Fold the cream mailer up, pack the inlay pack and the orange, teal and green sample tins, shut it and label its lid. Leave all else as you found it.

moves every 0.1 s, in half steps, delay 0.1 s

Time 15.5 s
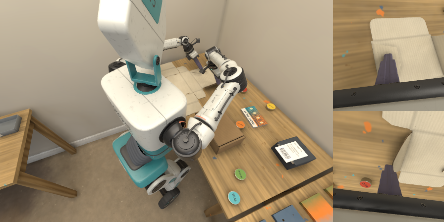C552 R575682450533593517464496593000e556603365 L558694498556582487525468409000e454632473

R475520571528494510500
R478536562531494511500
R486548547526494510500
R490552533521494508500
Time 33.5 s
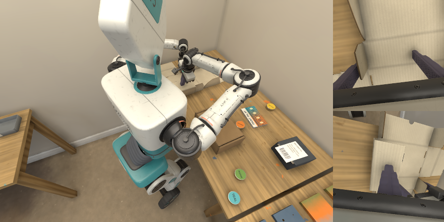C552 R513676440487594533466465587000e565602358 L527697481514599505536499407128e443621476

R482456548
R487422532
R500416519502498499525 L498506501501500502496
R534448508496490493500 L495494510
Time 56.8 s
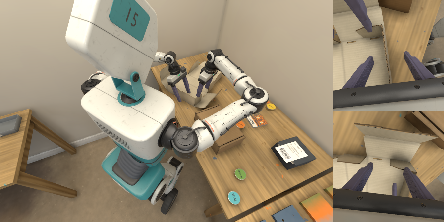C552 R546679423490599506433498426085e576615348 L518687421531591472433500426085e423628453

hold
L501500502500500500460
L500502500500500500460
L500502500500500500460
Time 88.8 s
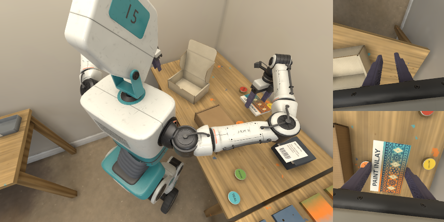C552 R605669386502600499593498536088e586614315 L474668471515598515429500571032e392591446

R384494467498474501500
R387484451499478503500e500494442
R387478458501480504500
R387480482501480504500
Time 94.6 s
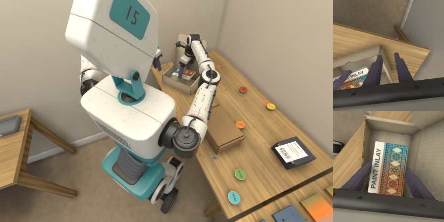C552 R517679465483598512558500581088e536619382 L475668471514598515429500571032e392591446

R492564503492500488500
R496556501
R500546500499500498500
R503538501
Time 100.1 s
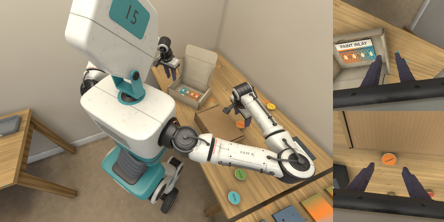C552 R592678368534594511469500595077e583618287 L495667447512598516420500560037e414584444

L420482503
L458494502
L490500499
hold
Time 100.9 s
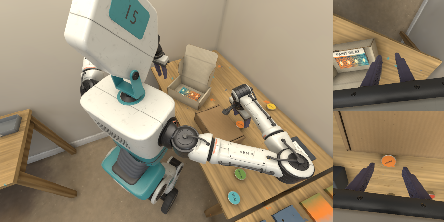C552 R593685368534594511469500595077e583619287 L484665447511598514420500560037e403584445

R508554502
R511548502
R512540504
R507522503
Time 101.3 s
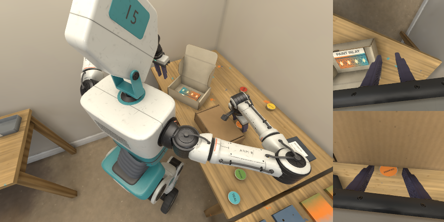C552 R595695369534594510470500595077e583622288 L484665448511598514420500560037e403584445

hold
R500500500
R500500500500502500497
hold
hold
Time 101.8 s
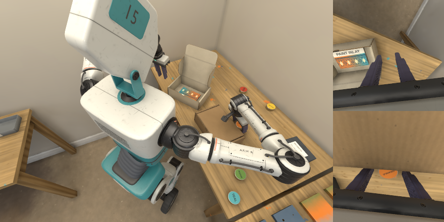C552 R595696369534594510470500595077e584622289 L484665448511598514420500560037e403584445

hold
hold
R500500500500500500497
hold
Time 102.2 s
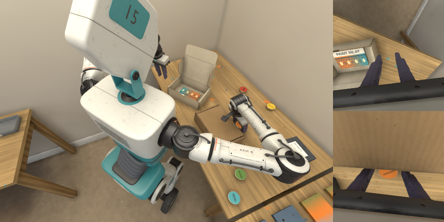C552 R595696369534594510470500595074e584622289 L484665448511598514420500560037e403584445

R500500500500500500497
hold
R500500500500500500497
hold
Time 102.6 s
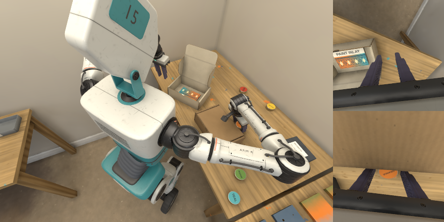C552 R595696369534594510470500595065e584622289 L484665448511598514420500560037e403584445

R500500500500500500497
hold
R500500500500500500497
hold
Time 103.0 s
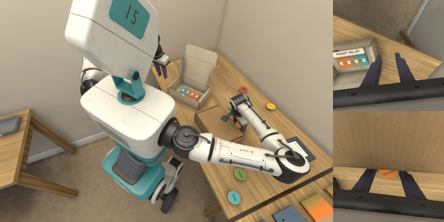C552 R595696369534594510470500595059e584622289 L484665448511598514420500560037e403584445

R500500500500500500497
hold
R500500500500500500497
hold
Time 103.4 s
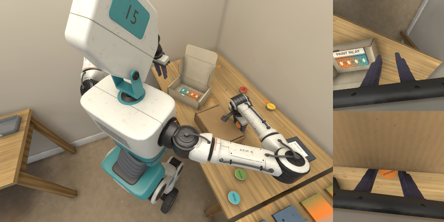C552 R595696369534594510470500595053e584622289 L484665448511598514420500560037e403584445

R500500500500500500497
hold
R500500500500500500497
hold
R500500500500500500497
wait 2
R496460512500496500500
R487422528500494500500
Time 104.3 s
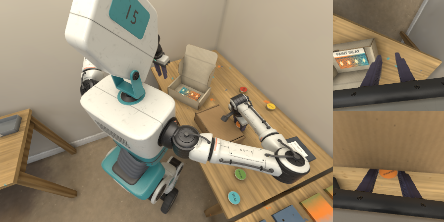C552 R595693370534594511469500595051e584621289 L484665447511598514420500560037e403584445

R469416557500488500500e510472554
R452426583497480499500e514468585
R439434589496478501500e510470597
R426440584498476501500e501466591
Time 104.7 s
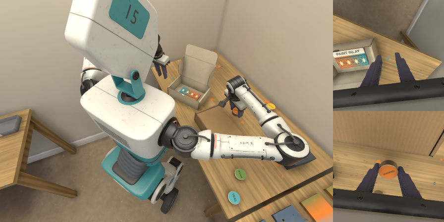C552 R585676386532594513457502590051e586615305 L484665448511598514420500560037e403584445

R405450564500474500500
R389460543502476499500
R381474532504476499500
R379488531504476499500
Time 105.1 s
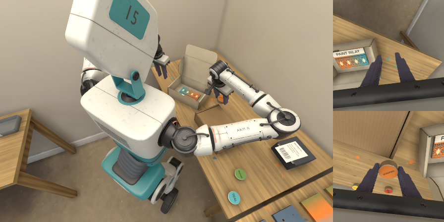C552 R562667397530593520441501581051e584609322 L484665447511598514420500560037e403584445

R389506551503476501500e476488589
R404520577501478502500e468494599
R425530596499480503500e458508603
R443538608501482502500e456516592
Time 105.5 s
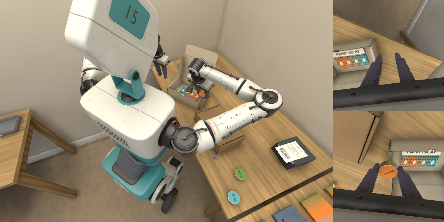C552 R540670413526593525428501570051e577608344 L484665448511598514420500560037e403584445

R451542613501482502500
R456544610501482502500
R469556579501488502500
R486570543503494501500
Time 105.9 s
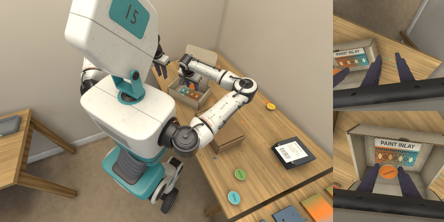C552 R530681434522594527421501561051e566614361 L484665448511598514420500560037e403584445

R498566518
R502550506503498501511
R501528502e500510500
hold
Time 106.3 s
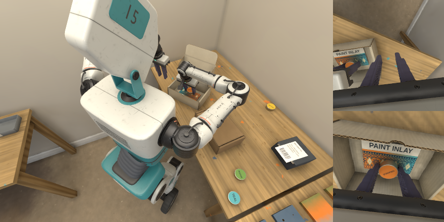C552 R529692437521594528420500559051e565620362 L484665448511598514420500560037e403584445

hold
hold
hold
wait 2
R499456496
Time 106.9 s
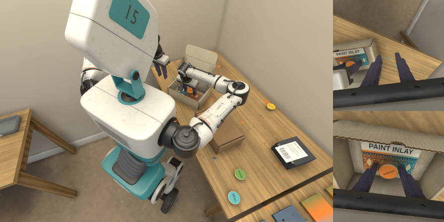C552 R529692437521593529420500559062e566620362 L484665448511598514420500560037e403584445

R502416484500500500504
R511412449496496501500
R526430413493492500508e546458435
R542450394493490500500e558468410
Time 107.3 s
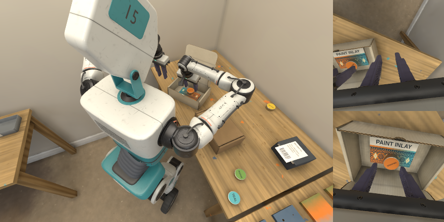C552 R531676429520594528418500558065e572611354 L484665448511598514420500560037e403584445

R555468388494490502500e558482393
R568480389494494502500
R577486393495496503504
R579490396495496503500
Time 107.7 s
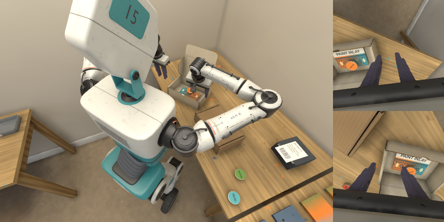C552 R544669405518595527415501552074e583610327 L484665448511598514420500560037e403584445

R579490396497496502500
R576492391497496502500
R571494387497496502503
R563500383496496501500
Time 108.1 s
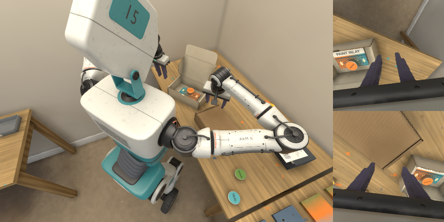C552 R559667385515595526413500550074e586613302 L484665448511598514420500560037e403584445

R554506379496496501500
R544510376497496502500
R535514373497496502500
R523520369496496501500e400540377
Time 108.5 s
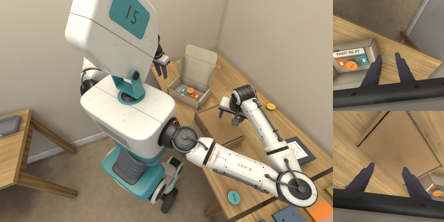C552 R572668355513596526411499546077e570621261 L484665448511598514420500560037e403584445

R513522368496498501500e387546390 Le503496498
R505526369496498501500e372544408
R500528372496496501500e364538423 L500500500500500500500
R499528373496496501500e363536443
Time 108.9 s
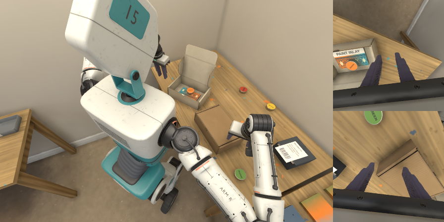C552 R575673326512596524410500544077e541631239 L484665447511598514420500560037e403583444

R500526379497496502500e373530462
R501520401497498502500e404520480
R501514430e436510490
R501508463497500499500e469504497
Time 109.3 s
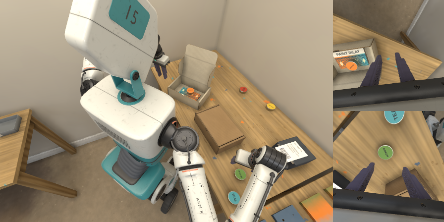C552 R574678302510597523409499542077e518637234 L484665447511598514420500560037e403584444

hold
hold
R500500500
R500504500
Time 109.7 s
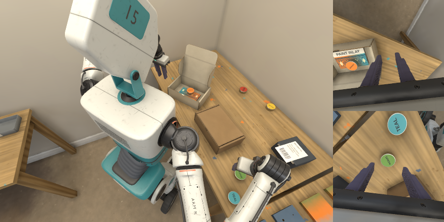C552 R574679299510597522409500542077e517637234 L484665448511598514420500560037e403583444

R501528502
R502554503
R503560505e489514502
R503554505e496514505
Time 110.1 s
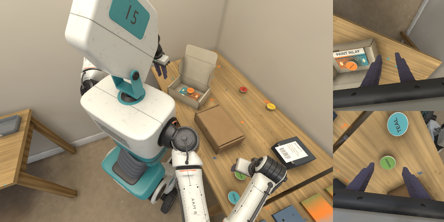C552 R575687300510597522409500542077e515638234 L484665447511598514420500560037e403583444

R504546507
R503540508e502492499 L500500500
R501524504e501488497
hold
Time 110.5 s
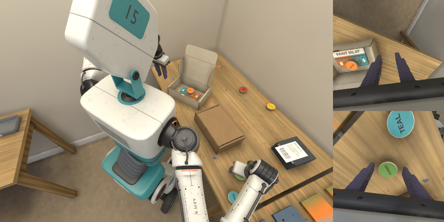C552 R575696301510597522409500542077e515638234 L484665447511598514420500560037e403583444

hold
R500498500500498500497
hold
R500500500500500500500
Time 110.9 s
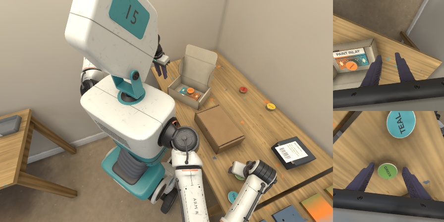C552 R575697301510597522409500541076e515638234 L484665447511598514420500560037e403583444

R500500500500500500497
hold
R500500500500500500497
hold
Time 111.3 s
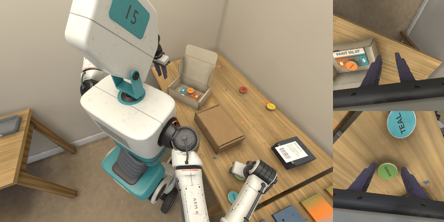C552 R575697301510597522409500541071e515638234 L484665447511598514420500560037e403583444

R500500500500500500497
hold
R500500500500500500497
hold
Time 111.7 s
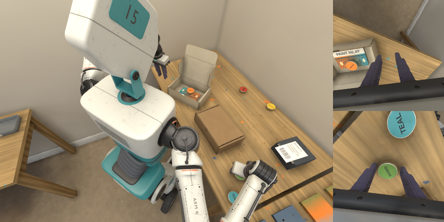C552 R575697301510597522409500541062e515638234 L484665447511598514420500560037e403583444

R500500500500500500497
hold
R500500500500500500497
hold
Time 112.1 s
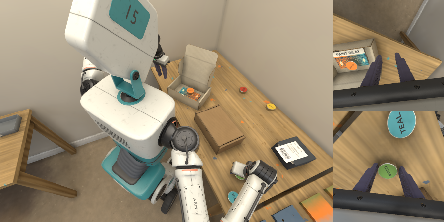C552 R575697301510597522409500541056e515638234 L484665447511598514420500560037e403583444

R500500500500500500497
hold
R500500500500500500497
hold
R500500500500500500497
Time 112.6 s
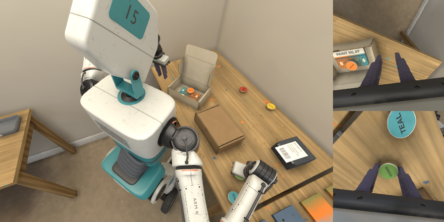C552 R575697301510597522409500541051e515638234 L484665447511598514420500560037e403583444

hold
R500500500500500500497
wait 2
R499462513
R499426530500502500500e541488504
R495422561501504502500e576490512
R492434592502504503500e609482523
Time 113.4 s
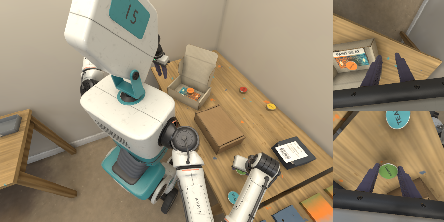C552 R575684308510597522410499543051e524636235 L484665447511598514420500560037e403583444

R491440608502504503500e631474540
R488440612502504503500e635468554
R486444611502504503500e631464569
R481448612502504503500
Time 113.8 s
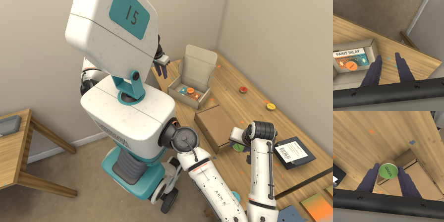C552 R572671332508597523411497545051e554628247 L484665447511598514420500560037e403584444

R472454613504504502500
R462462612504504502500
R454470611501504502500
R448476610500504500500e569450634
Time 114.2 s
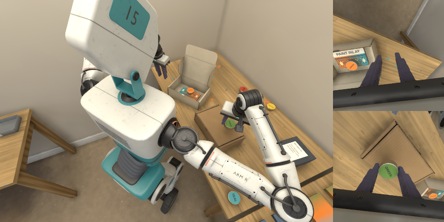C552 R566663354508597523412495548051e572621264 L484665447511598514420500560037e403584444

R440486608499504498500
R435492604501504497500
R428498601501504497500
R428500601499504498500
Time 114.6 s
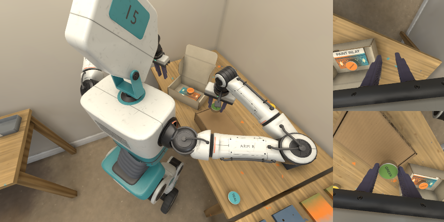C552 R550660381510597521414498551051e585608305 L484665447511598514420500560037e403583444

R428504601499504498500
R433510601e470478634
R446530599502504499500e465492616
R461552599502508499500e463510602
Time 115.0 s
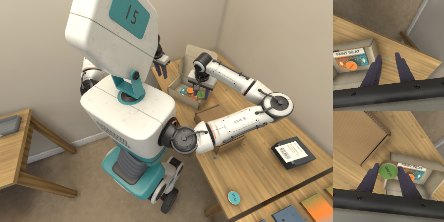C552 R536663403512597519416500554051e580604336 L484665448511598514420500560037e403583444

R479572594502508499500e467526583
R494586584502508499500e473538564
R501588555503506501500
R503584527
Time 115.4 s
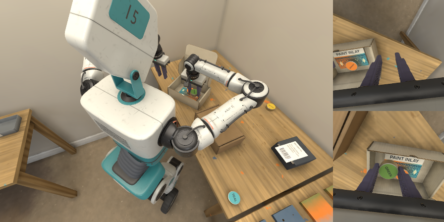C552 R532679419514597518419501559051e574609350 L484665448511598514420500560037e403583444

R506568508
R503550501502500499511
R502528499
hold
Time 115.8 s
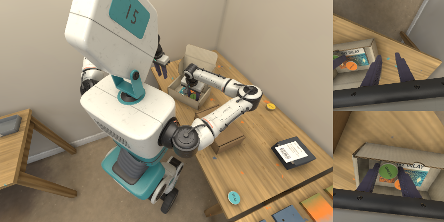C552 R533692421514597519420500559051e573617353 L484665447511598514420500560037e403583444

hold
hold
hold
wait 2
R500456500
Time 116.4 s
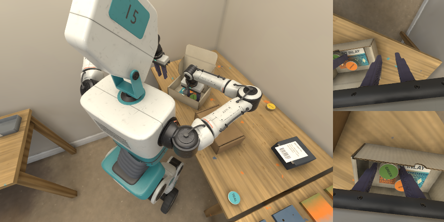C552 R533693421514597519420500559062e573618353 L484665447511598514420500560037e403583444

R502410496e504452488
R509390477499500503500e511442471
R518390454e521448449
R538412431498500504500e532464425
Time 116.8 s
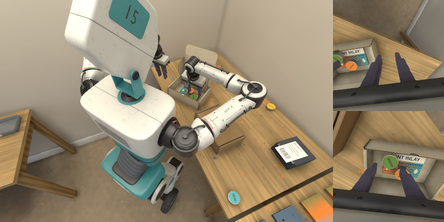C552 R534673418513597520420499559062e576606346 L484665448511598514420500560037e403583444

R560442414493500504500e540484405
R576478405492500503500e539502394
R584506407491500501500
R578518419
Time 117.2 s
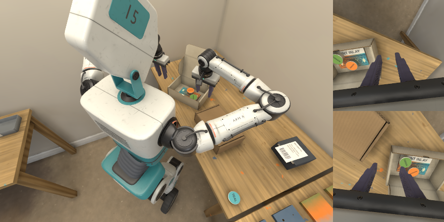C552 R546663402511598517419498559062e582605329 L484665447511598514420500560037e403583444

R563516436496500501500
R535510462
R511504488
hold
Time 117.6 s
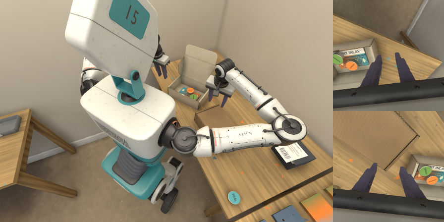C552 R559666387510598515419499559062e586610311 L484665447511598514420500560037e403583444

hold
R498500501 L498500501
B502500507
B504500517
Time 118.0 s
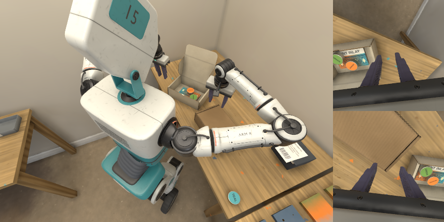C552 R559666388510598514419500559062e586610313 L483665448511598514420500560037e402583444

B505500519
L500500500 B503500510
hold
R502500499
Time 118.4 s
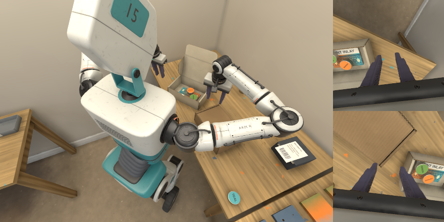C552 R557666394510598514417500556062e587609319 L479665450510598514417500556037e399583444

hold
hold
E498500
E485500
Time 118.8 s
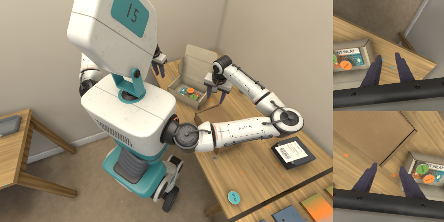C552 R557666393510598514417500556062e587610319 L480665450510598515417500556037e399583444

E460500
E429500
E398500
E372500
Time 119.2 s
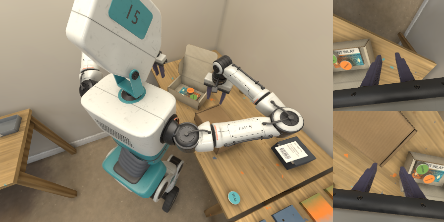C552 R557666393510598514417500556062e587610319 L480665450510598515417500556037e399583444

E355500
E348500
E352500
E365500
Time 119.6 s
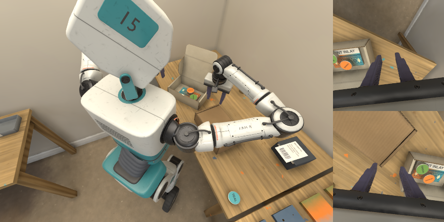C552 R557666393510598514417500556062e587610319 L480665450510598515417500556037e399583444

E387500
E417500
E451500
hold
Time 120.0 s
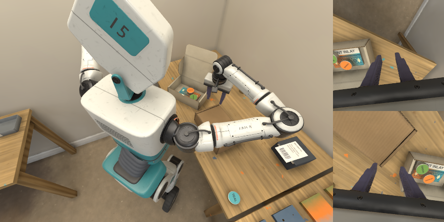C552 R557666393510598514417500556062e587610319 L480665450510598515417500556037e399583444

hold
hold
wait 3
E502500
E516500
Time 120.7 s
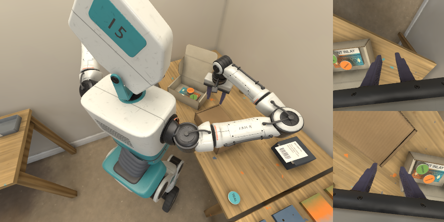C552 R557666393510598514417500556062e587610319 L480665450510598515417500556037e399583444

E543500
E577500
E608500
E630500
